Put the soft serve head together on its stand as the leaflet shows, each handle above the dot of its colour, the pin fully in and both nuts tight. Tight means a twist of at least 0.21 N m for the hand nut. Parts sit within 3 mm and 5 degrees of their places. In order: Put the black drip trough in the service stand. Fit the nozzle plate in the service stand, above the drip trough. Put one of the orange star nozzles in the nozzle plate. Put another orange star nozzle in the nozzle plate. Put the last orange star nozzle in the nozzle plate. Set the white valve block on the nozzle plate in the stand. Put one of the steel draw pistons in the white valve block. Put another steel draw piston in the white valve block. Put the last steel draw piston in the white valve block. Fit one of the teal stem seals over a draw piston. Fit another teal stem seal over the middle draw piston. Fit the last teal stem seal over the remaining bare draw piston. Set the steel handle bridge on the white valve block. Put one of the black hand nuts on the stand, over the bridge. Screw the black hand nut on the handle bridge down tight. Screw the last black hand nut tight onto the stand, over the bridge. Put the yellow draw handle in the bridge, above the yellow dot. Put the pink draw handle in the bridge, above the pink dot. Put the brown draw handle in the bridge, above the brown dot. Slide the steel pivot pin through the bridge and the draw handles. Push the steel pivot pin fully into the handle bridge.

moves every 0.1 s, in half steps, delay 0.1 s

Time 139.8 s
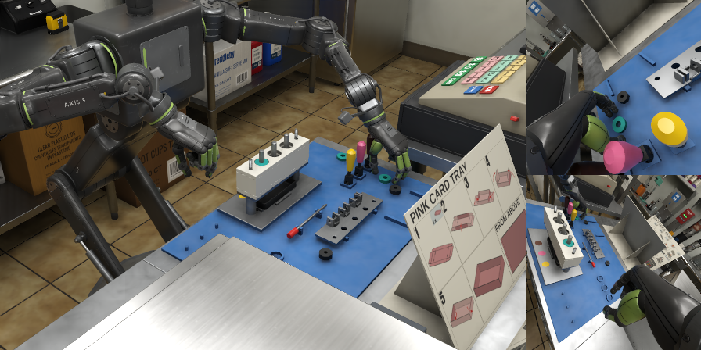C533 R467668520501600500600499495015t515526624i515568625m506544574r490540566l478539560e368635509 L578717591500600500421500561044t515482625i524423625m507424626r490460566l478461559e539658680

L497500499
L497504497t500495500i499504501m500505500
hold
Lt500495500i500505500m500505500
Lt500495500i500507500m500506500
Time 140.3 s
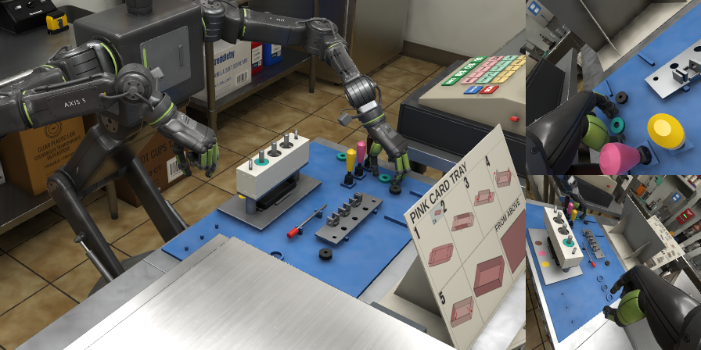C533 R467668520501600500600499495015t515526624i515568625m506544574r490540566l478539560e368635509 L578717591500600500421500562037t515479625i524426626m507427626r490460566l478461559e539659679

Lt500496500i500506500m500506500
Lt500496500i500506500m500506500
L498498501t499500500i500507500m500503500
Lt500498499i500502499
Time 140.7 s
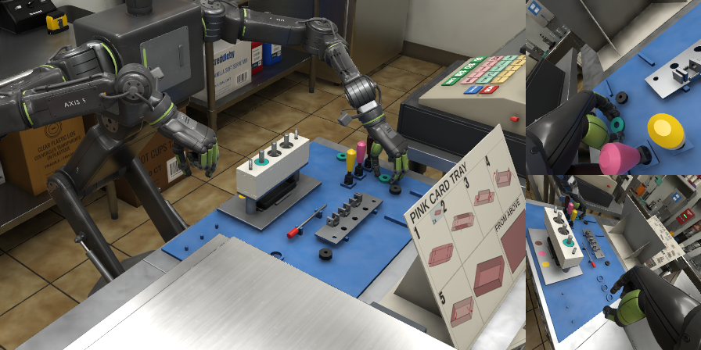C533 R467668520501600500600499495015t515526624i515568625m506544574r490540566l478539560e368635509 L578717591500600500421500561027t515475625i524433626m507433626r490460566l478461559e539659679

Lt500493498i499503498m500503498r500500499l501500499
Lt501488497i499503498m499504498r500500497l501500497
hold
Lr500500497l501500497
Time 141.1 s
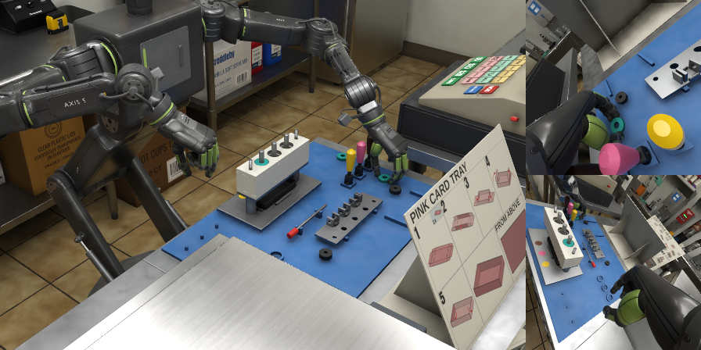C533 R467668520501600500600499495015t515526624i515568625m506544574r490540566l478539560e368635509 L578717590500600500421500561025t515475624i524434625m506435625r490460564l479461558e539659679

L499494503i500505499r500500497
L499482503l500500498
L501464502i499506499r500500497l500500498
L498440501l500500498
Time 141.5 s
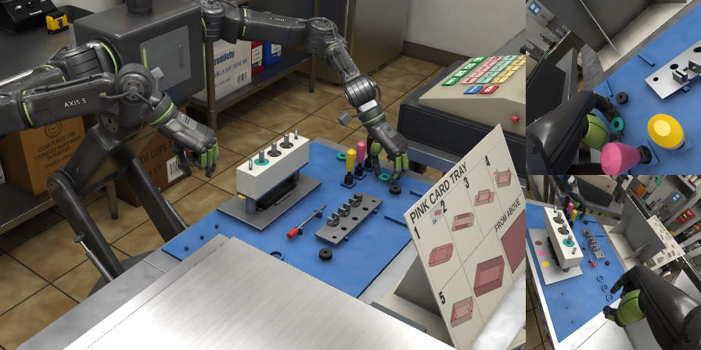C533 R467668520501600500600499495015t515526624i515568625m506544574r490540566l478539560e368635509 L578716591500600500421500561024t515473624i524434625m506435625r490460561l479461555e539658680

L498420501500502500500r500499497l500499498
L499410503500504500500t502491499l500499498e505460503
L496408501500504500500t502490498r500499498e504456501
L487416498501504502500
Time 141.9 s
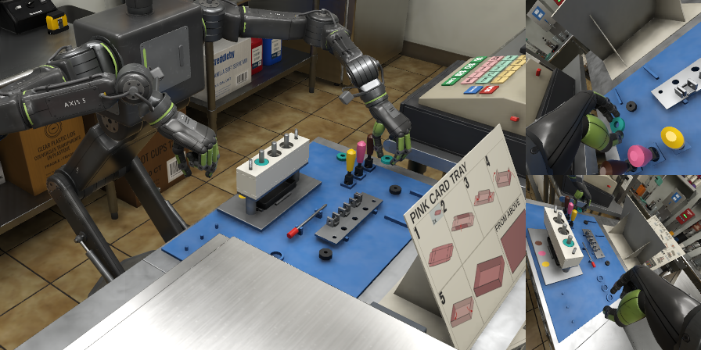C533 R467668520501600500600499495015t515526624i515568625m506544574r490540566l478539560e368635509 L578700590500600500422500563024t515473624i524434626m506435625r490459558l479460552e540652681

L470426492501504502500i499507498r500499499l500499499
L445440484500506500500
L421448476500506500500
L408458474500506500500r499499499
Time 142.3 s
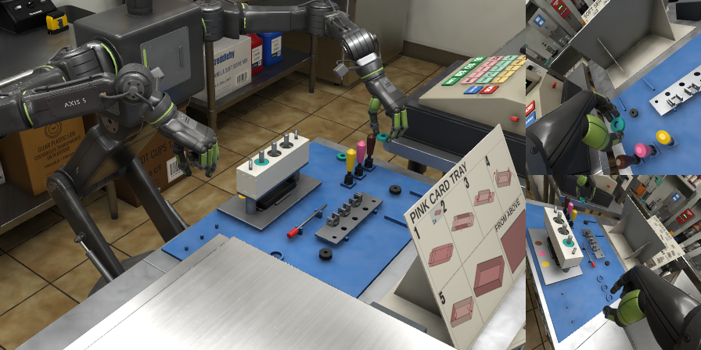C533 R467668520501600500600499495015t515526624i515568625m506544574r490540566l478539560e368635509 L571685588499600500424500565024t515473624i524434625m506435625r490458556l478459551e540645680

L401468472500506500500
L399474471500506500500e501478464
L401476470501506502500
L401476472501506502500
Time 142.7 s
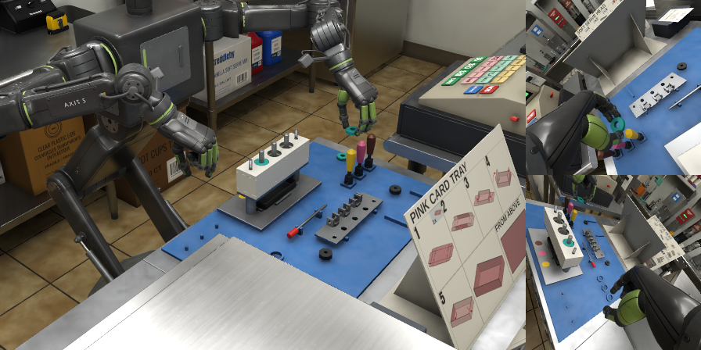C533 R467668520501600500600499495015t515526624i515568625m506544574r490540566l478539560e368635509 L550677582500600500427500569024t515473624i524434625m506435625r490457556l478458551e541642675

L399480473500506500500
L399478471500506500500
L401478472
L406482475501504502500
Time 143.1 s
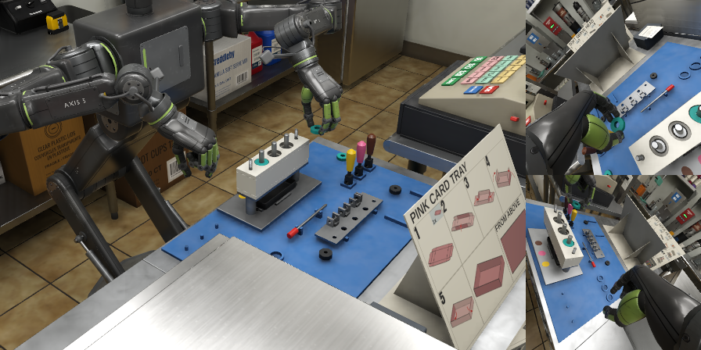C533 R467668520501600500600499495015t515526624i515568625m506544574r490540566l478539560e368635509 L528673575500600500430500572024t515473624i524434625m506435625r490457556l478458551e540638663

L415490476500504500500e484480436
L431500480500504500500e486484448
L448512487
L469518495
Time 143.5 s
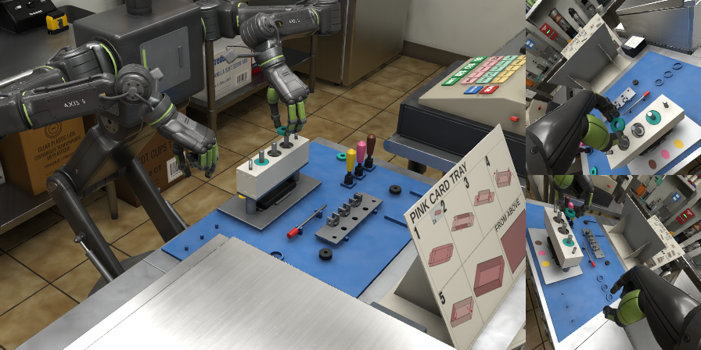C533 R466668519501600501600499495015t515526624i515568625m506544574r490540566l478539560e368635509 L510671569500600500432500574024t515473624i524434625m506435625r490457556l478458551e537634650

L488520502
L499512503500502500500
hold
hold
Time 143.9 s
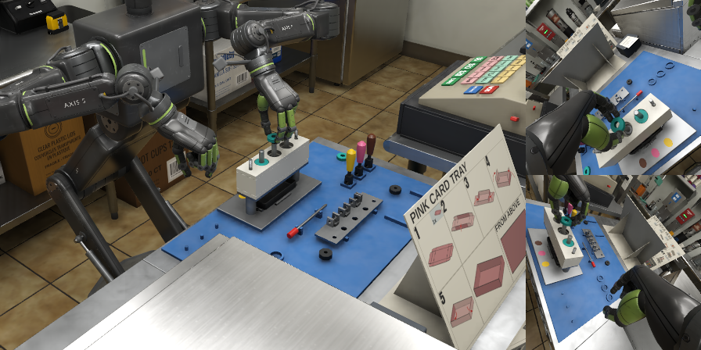C533 R467668520501600500600499495015t515526624i515568625m506544574r490540566l478539560e368635509 L506675568500600500433500574024t515473624i524434625m506435625r490457556l478458551e537636647

hold
L499500504501500502500
L502502506501500504500
L502506506501500504500
L501506504
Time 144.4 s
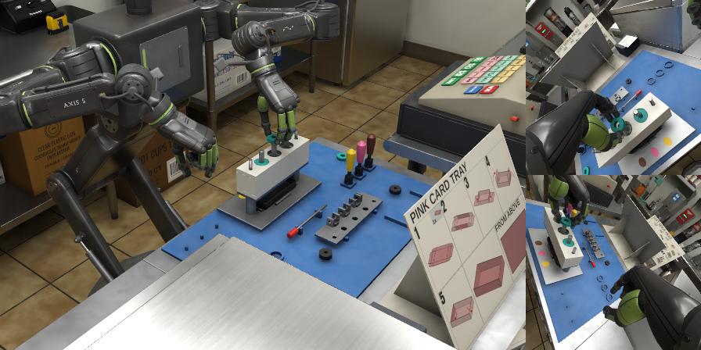C533 R466668519501600501600499495015t515526624i515568625m506544574r490540566l478539560e368635509 L506675569498600501433498574024t515473624i524434625m506435625r490457556l478458551e537636647

L501506502
L499506503
L499506503
L499506504
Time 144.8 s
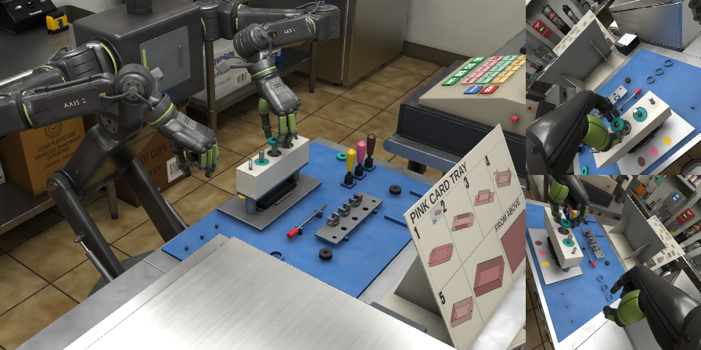C533 R466668519501600501600499495015t515526624i515568625m506544574r490540566l478539560e368635509 L506677569498600501433498574024t515473624i524434625m506435625r490457556l478458551e537638648

hold
hold
L501498502
hold
hold
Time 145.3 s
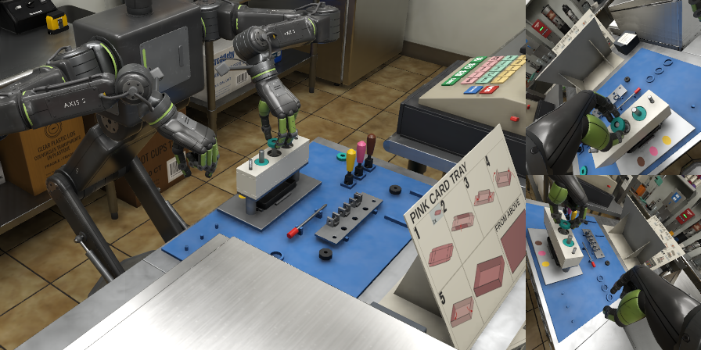C533 R466668519501600501600499495015t515526624i515568625m506544574r490540566l478539560e368635509 L506678569498600501433498574024t515473624i524434625m506435625r490457556l478458551e537638648

hold
hold
L499498504
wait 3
L501508504
L499518504
L499524503
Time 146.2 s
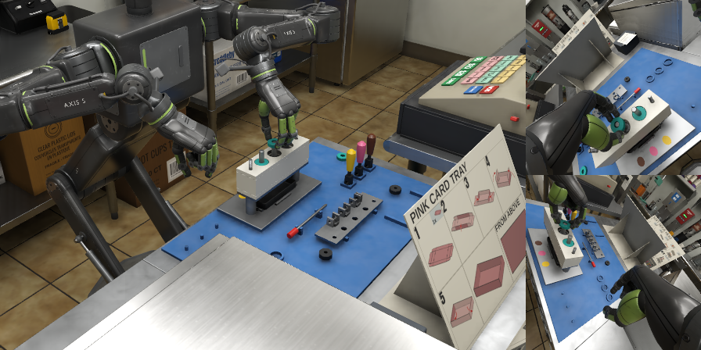C533 R466668519501600501600499495015t515526624i515568625m506544574r490540566l478539560e368635509 L506679569498600501433498574024t515473624i524434625m506435625r490457556l478458551e537639648

L501522502
L501514502
L499508504t501493499i499505499m501502500
Lt500498500i500502500m500501500
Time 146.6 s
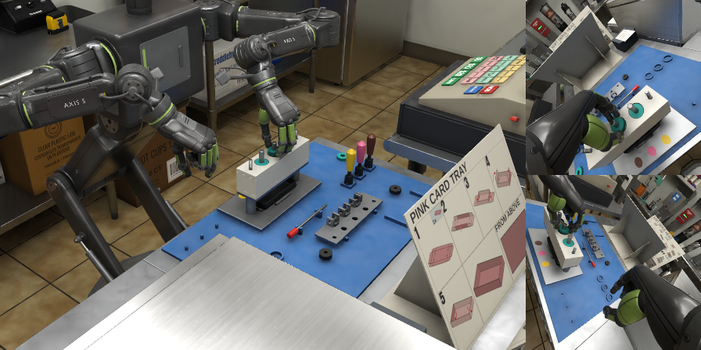C533 R467668519501600501600499495015t515526624i515568625m506544574r490540566l478539560e368635509 L506684569498600501433497574024t515473624i524434625m506435625r490457556l478458551e537642648

Lt500501500i500499500m500499500
Lt500503500i500497500m499497500
Lt500505500i500494500m500495500
Lt500505500i500492500m500492500r500500503l500501504
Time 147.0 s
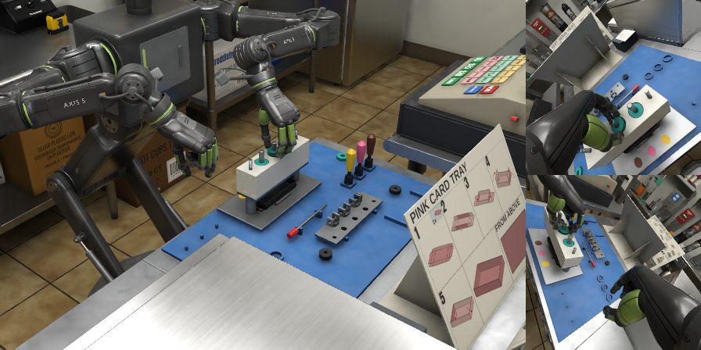C533 R466668520501600500600499495015t515526624i515568625m506544574r490540566l478539560e368635509 L506684569498600501433498574027t515476625i524433625m506434625r490457556l478458551e537642648

Lt500503500i500492500m501492500r500501504l500501503
L501500502i500493500m501493500r500502507l501502506
L501498502m501495500r500501504l501500503
L501486502r500500503l500500503
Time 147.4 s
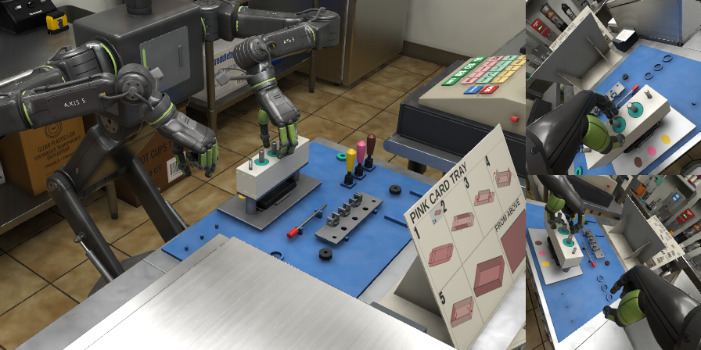C533 R466668520501600500600499495015t515526624i515568625m506544574r490540566l478539560e368635509 L506684569498600501433498574039t515480625i524426625m506426625r490459560l478460555e537642648

L499468503t500503500i500496501m500495501r500500502l500500502
L499448503i500499501m500499501r500500502
L502438506i500501500m500501500r500500502
L511442515l501500501
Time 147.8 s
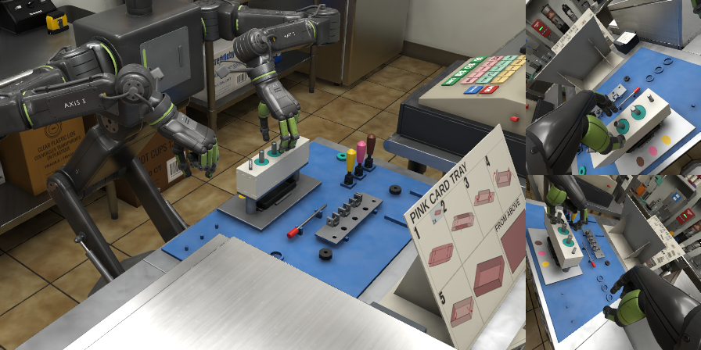C533 R467668519501600501600499495015t515526624i515568625m506544574r490540566l478539560e368635509 L506678569498600501433498574046t515482625i524421626m507421626r490459564l478460558e537639648

L523458528m500502500r500501501e506476534
L539486544500502500500e514496558
L553508557e515512577
L559530563500502500500
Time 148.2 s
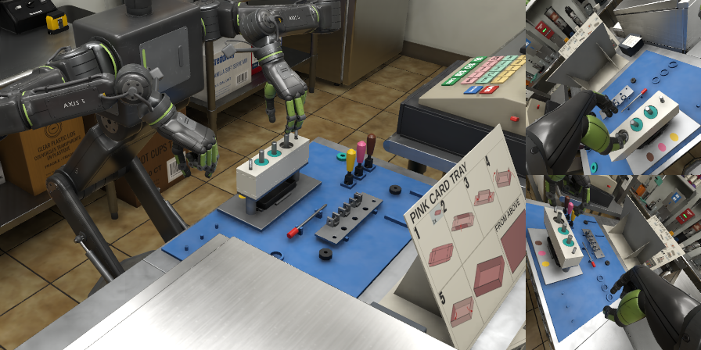C533 R466668519501600501600499495015t515526624i515568625m506544574r490540566l478539560e368635509 L511670574498600501433498575044t515483625i524423625m507424625r490460566l479460559e539635655

L560544565499504498500
L560550565499504498500
L559554563500504500500
L557556562500504500500
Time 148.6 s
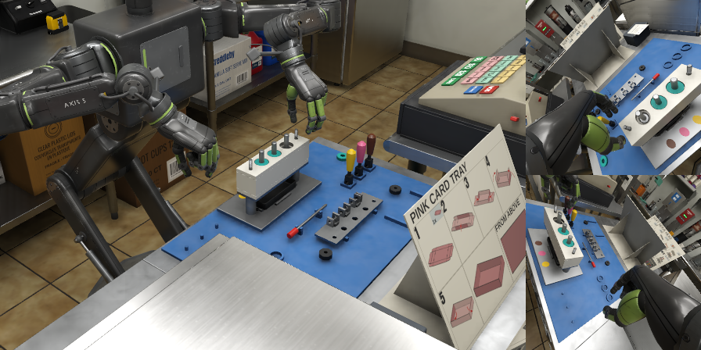C533 R467668520501600500600499495015t515526624i515568625m506544574r490540566l478539560e368635509 L524679588499600501435499576044t515483625i524423625m507424626r490460566l479460559e540642676

L557558562
L557558562497502499500
L556558560497504499500e472514580
L556558560
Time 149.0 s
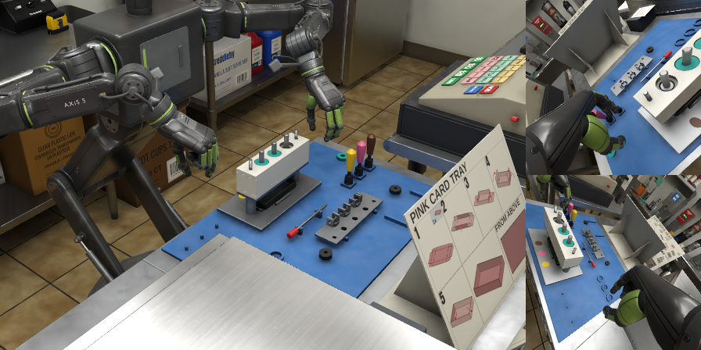C533 R467668520501600501600499495015t515526624i515568625m506544574r490540566l478539560e368635509 L537692601499600500437499578044t515483625i524423625m507424626r490460566l479460559e537649696

L554558559499502498500
L548558552
L541556544500502500500
L528552531500502500500
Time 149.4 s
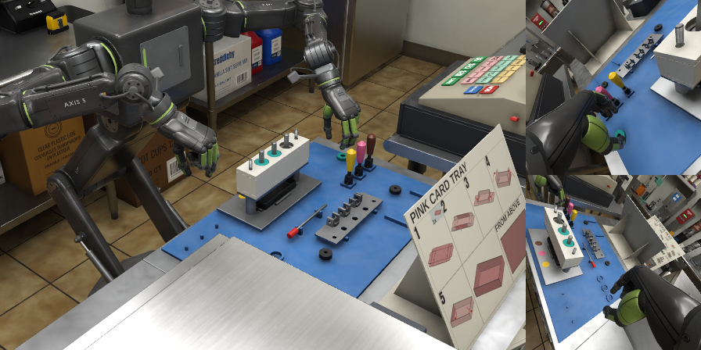C533 R467668520501600500600499495015t515526624i515568625m506544574r490540566l478539560e368635509 L549705613499600500439500579044t515483625i524423625m507424626r490460566l479460559e530651709

L515546521
L505534511
L501522504
L497510499
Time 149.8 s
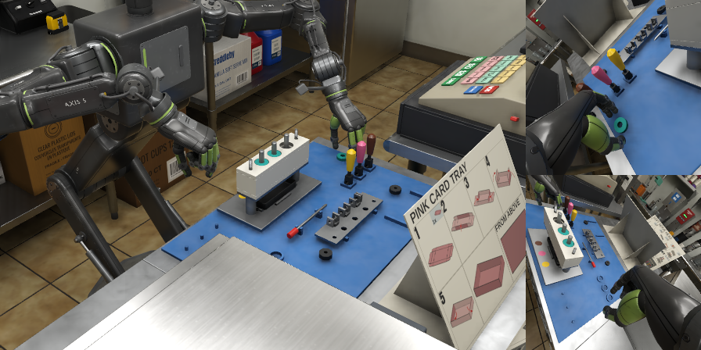C533 R467668520501600500600499495015t515526624i515568625m506544574r490540566l478539560e368635509 L554715618499600500439500580044t515483625i524423625m507424626r490460566l479460559e528653712

hold
L498498501
L499498503
hold
L498500501
L497502499t500495500i500505500m500505500
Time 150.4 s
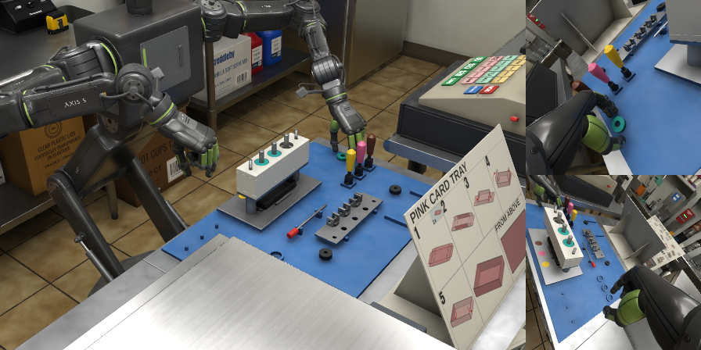C533 R467668520501600500600499495015t515526624i515568625m506544574r490540566l478539560e368635509 L554717618499600500439500580044t515483625i524423625m507424626r490460566l479460559e529654712

L497502499
L498500501499500498500t500495500i500505500m500506500
Lt500495500i500505500m500506500
Lt500495500i500505500m500506500
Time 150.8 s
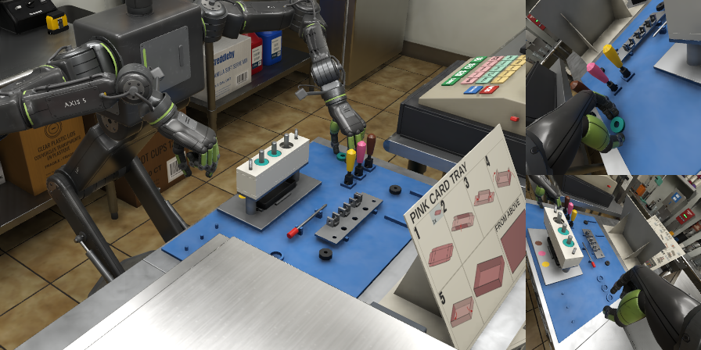C533 R467668520501600500600499495015t515526624i515568625m506544574r490540566l478539560e368635509 L553718618500600500439500580033t515478625i524429625m507430626r490460566l479460559e529654711

Lt500495500i500505500m500506500
Lt500495500i500505500m500506500
Lt500499500i500506500m500500499
Lt500494498i500502499m500503498
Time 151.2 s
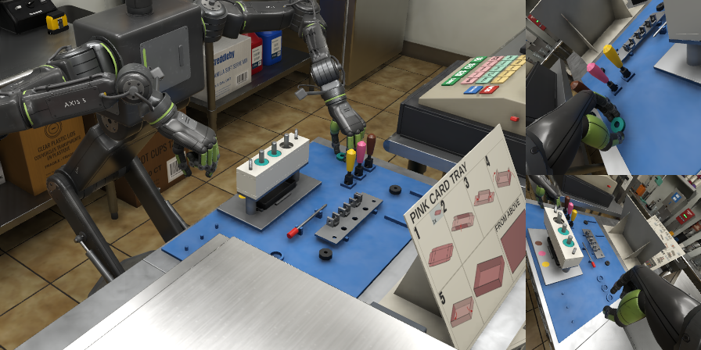C533 R467668520501600500600499495015t515526624i515568625m506544574r490540566l478539560e368635509 L553717618500600500439500580026t515475625i524434626m507435626r490460566l479460559e529654712

Lt501489497i499503499m499505498r500499498l500500498
Lt501488497r500500497
Lt501490498i499504499r500500497l501500497
L500496500r500500497
